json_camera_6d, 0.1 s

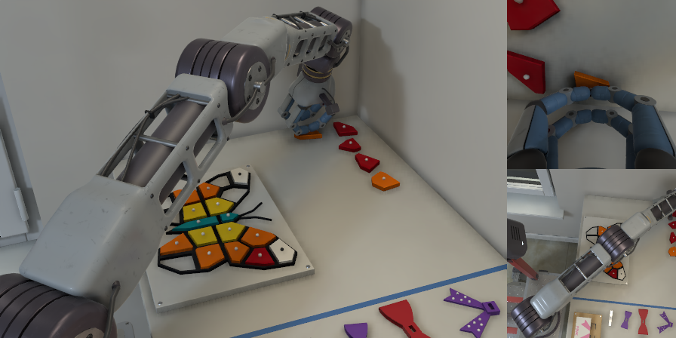R 108 -93 1386, -11 65 75, -89 27 -37, 0, tips 18 -9 130, 18 7 131, -18 6 130, -18 -6 130. Base. Camera 1468, -5 -85 -52
{"arm": {"position": [0.108, -0.093, 1.386], "rotation": [0.447, 0.708, -0.547, -0.888, 0.274, -0.370], "gripper": 0.000, "thumb": [0.018, -0.009, 0.130], "index": [0.018, 0.007, 0.131], "middle": [-0.018, 0.006, 0.130], "ring": [-0.018, -0.006, 0.130]}, "base": [0.000, 0.000, 0.000]}

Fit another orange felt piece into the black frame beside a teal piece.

{"arm": {"position": [0.104, -0.106, 1.374], "rotation": [0.444, 0.709, -0.548, -0.889, 0.275, -0.365], "gripper": 0.000, "thumb": [0.018, -0.005, 0.128], "index": [0.018, 0.001, 0.128], "middle": [-0.018, 0.001, 0.128], "ring": [-0.018, -0.002, 0.127]}, "base": [0.000, 0.000, 0.000]}
